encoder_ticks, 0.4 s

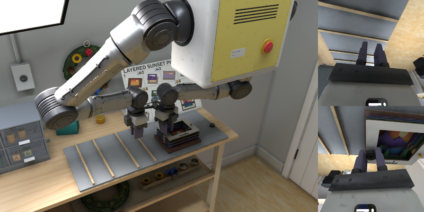R joints 20 9 -78 100 22 -95 66, 246 57 102, -1 0 -100, 23 -97 0, 25. L joints 25 50 -80 124 32 -80 -15, 249 199 125, 0 0 -100, -100 2 0, 21. Torso joints 724. Base. Camera -609 592 814, 74 -43 -51, -50 -87 1
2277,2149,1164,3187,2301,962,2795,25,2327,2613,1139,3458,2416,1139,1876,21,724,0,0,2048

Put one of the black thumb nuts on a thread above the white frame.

2275,2148,1162,3176,2296,969,2793,0,2327,2613,1139,3458,2416,1139,1876,21,724,0,0,2048
